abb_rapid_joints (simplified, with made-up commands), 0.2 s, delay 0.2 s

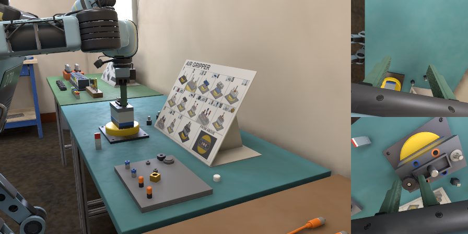R joints 119 15 -97 97 95 -83 -92, 461 -13 137, 0 1 -100, 12 99 1, 32. L joints 126 65 -77 106 -77 111 -36, 441 362 304, 0 0 -100, 99 17 0, 68. Torso joints 435. Base. Camera 359 -1083 381, 25 93 -28, 96 -27 -1
T_ROB_R: MoveAbsJ [119.0,15.2,-97.4,96.5,95.0,-83.2,-92.3], v10, fine, tool0;
T_ROB_R: g_MoveTo 32.4;
T_ROB_L: MoveAbsJ [126.4,64.7,-77.4,106.1,-77.2,111.2,-35.6], v10, fine, tool0;
T_ROB_L: g_MoveTo 67.8;
Set_torso [434.8];
Set_base [0.0,0.0,0.0];

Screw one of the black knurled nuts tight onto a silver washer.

T_ROB_R: MoveAbsJ [118.9,15.2,-97.5,96.5,94.9,-83.1,-92.3], v10, fine, tool0;
T_ROB_R: g_MoveTo 2.8;
Set_base [0.1,-0.1,0.0];
